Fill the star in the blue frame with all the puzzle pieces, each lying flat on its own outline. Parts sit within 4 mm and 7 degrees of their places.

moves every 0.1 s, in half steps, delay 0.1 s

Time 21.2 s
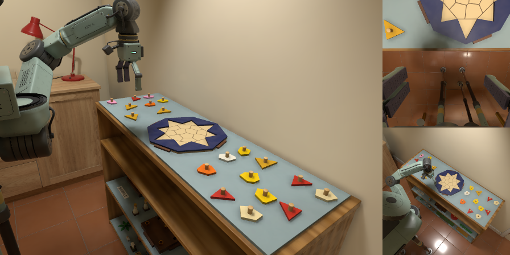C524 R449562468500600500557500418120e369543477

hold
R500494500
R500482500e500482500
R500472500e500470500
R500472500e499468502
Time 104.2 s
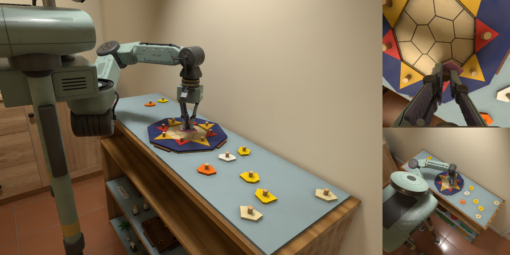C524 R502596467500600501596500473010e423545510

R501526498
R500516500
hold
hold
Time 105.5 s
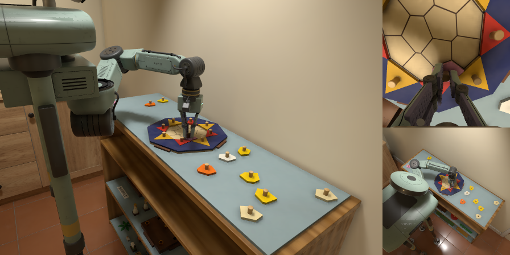C524 R503604466501600500598499479010e424549511

hold
R500502500
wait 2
R500500500500500500511
hold
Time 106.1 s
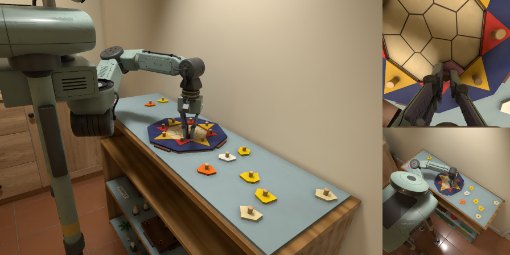C524 R503605465500600500598500479010e425549511

hold
hold
hold
hold
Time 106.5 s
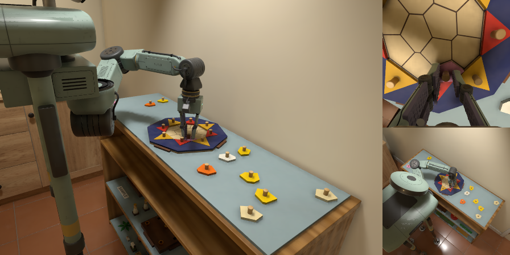C524 R503605465500600500598500479022e425549511

R500492500
R500476500
R502464494
R505458484
R511464463500500500504
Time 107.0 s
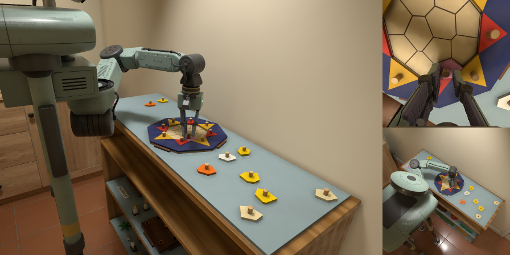C524 R503601465501600500598499479022e425547511

R517472438
R525484411e589490492
R533494391e613496488
R536500377499502502500e635504478
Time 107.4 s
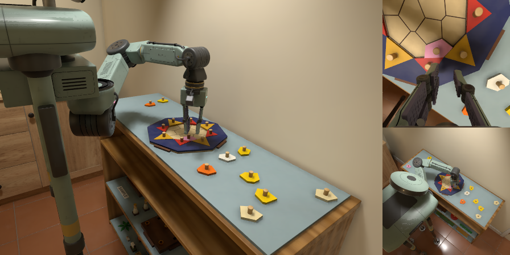C524 R506595453501600500598499480026e436543509

R536502377e632492462
R532500389e620496455
R526500407e602508459
R521502430e574510466
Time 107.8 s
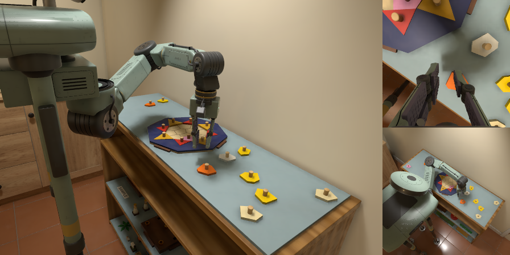C524 R514595427500600501598501479026e464541502

R513504457
R507502478
hold
hold
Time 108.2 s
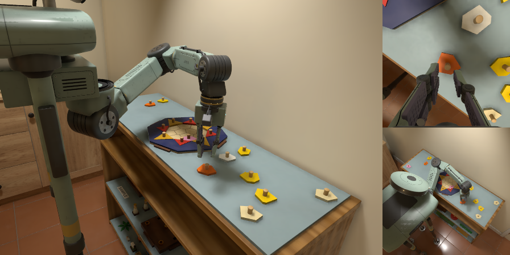C524 R516595416500600500598500479026e475542496

hold
R500500500
R500510500
R503526500
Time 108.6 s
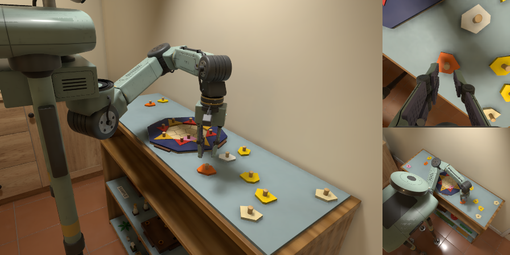C524 R517595416500600500598500479026e475542496

R503540500
R502546501
R500540500
R500528500
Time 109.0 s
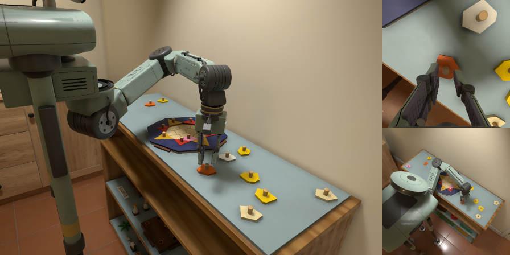C524 R517603416500600500598500479026e476545497

R500516500500500500474
hold
R500502500
hold
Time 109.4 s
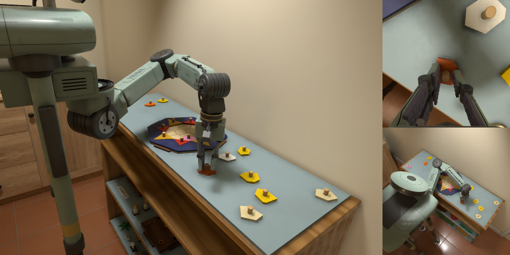C524 R517607416500600500598500479018e477547497

hold
hold
hold
hold
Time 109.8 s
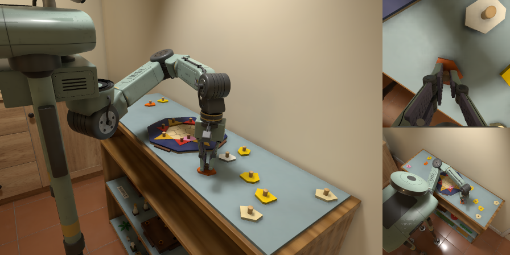C524 R517607416500600500598500479011e477547497

R500486500
R500470503500502500500
R500458510500508500500
R497456520500514500500
